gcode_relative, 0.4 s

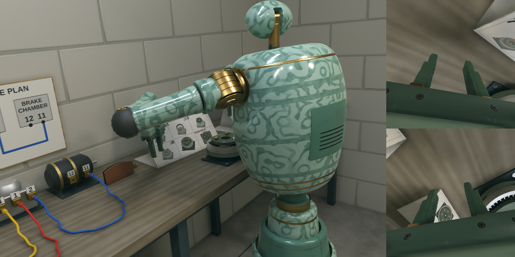R 513 -164 146, 0 -1 -100, -100 7 0, 46. L 420 328 108, 5 -10 -99, 50 -86 12, 46. Base. Camera -717 870 557, 81 -52 -28, -56 -83 -9

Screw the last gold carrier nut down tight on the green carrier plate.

T2 G91 G1 X20.7 Y28.9 Z-2.8 A-1.8 B1.6 C16.2 S45.5
